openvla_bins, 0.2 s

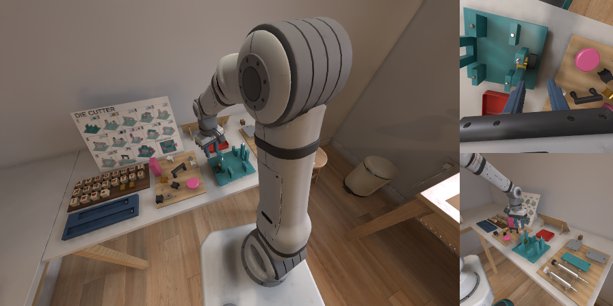R -80 -2 681, 1 66 75, -74 51 -44, 35. Base. Camera 657, 0 -66 -75

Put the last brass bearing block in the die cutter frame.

100 138 128 129 111 107 82 128 128 128
